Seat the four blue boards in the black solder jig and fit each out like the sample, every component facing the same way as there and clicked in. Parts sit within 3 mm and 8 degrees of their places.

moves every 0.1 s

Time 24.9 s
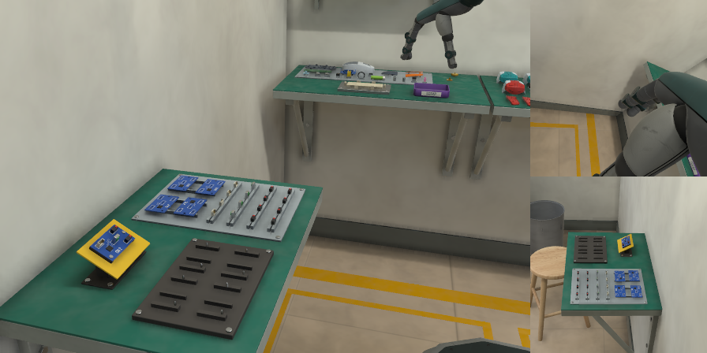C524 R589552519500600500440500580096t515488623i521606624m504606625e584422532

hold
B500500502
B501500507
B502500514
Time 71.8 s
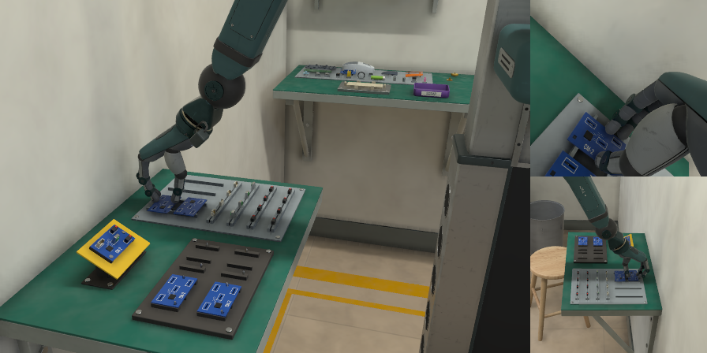C524 R456601454500600500404500527023t514526624i521562625m504567625e531475437

R500499500
R500496500
R500494501
R500492500
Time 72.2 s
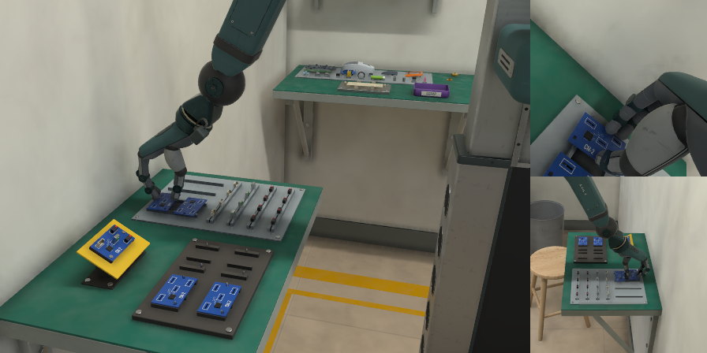C524 R456600455500600500404500527023t514527624i521562626m504567625e531474437

R500486500
R502481499
R511485497
R522492495
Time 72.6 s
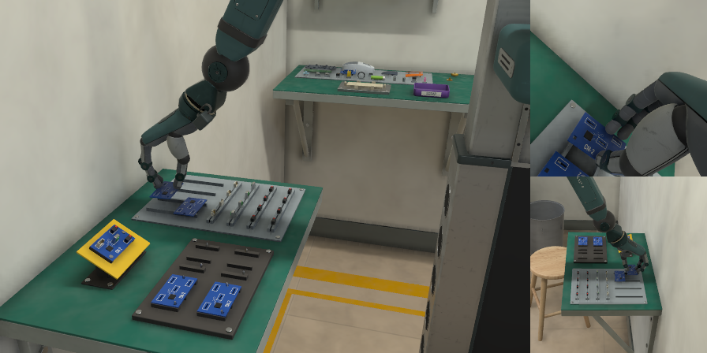C524 R459594454500600500404500527023t514527624i521562626m504567625e533468436

R535496492
R544497489
R549497488
R548497488500500499500
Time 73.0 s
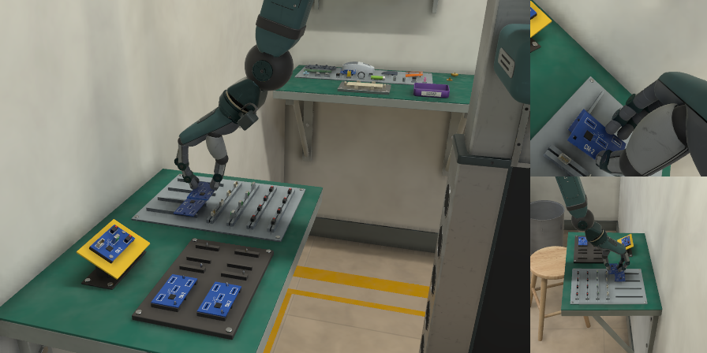C524 R477592449499600501404499527023t514527624i521562626m504567625e537459435

R540498490
R529498493
R516499496
hold
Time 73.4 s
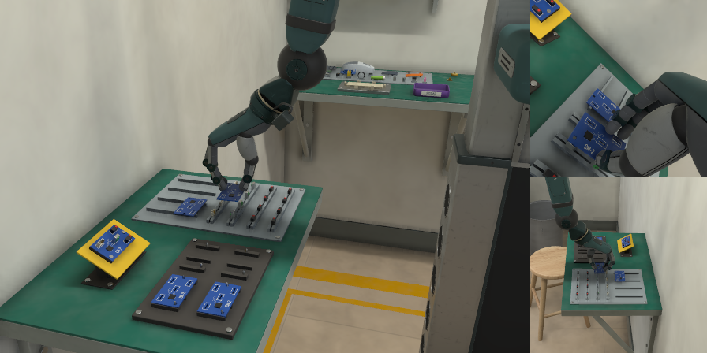C524 R488592447500600501404500527023t514527624i521562626m504567625e540454435

hold
hold
B504500500
B515500500
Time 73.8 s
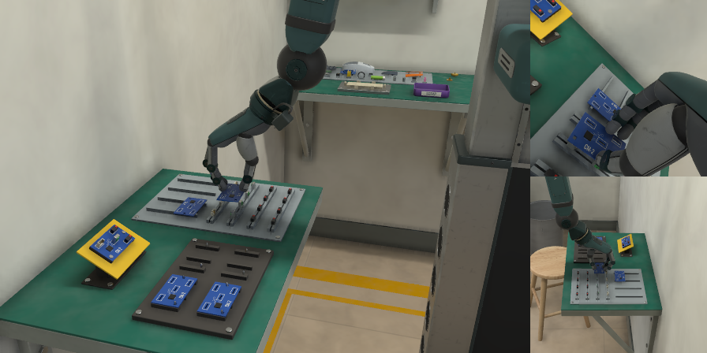C524 R487592446500600501404500527023t514527624i521562626m504567625e539454434

R500500499 B531500500
B546500500
B555500501
B557500501
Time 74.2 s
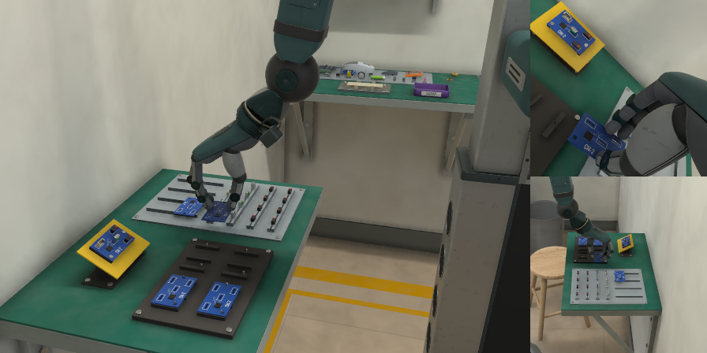C524 R482592426500600501404500527023t514527624i521562626m504567625e535454418

B552500501
B543500500
B529500500
B513500500
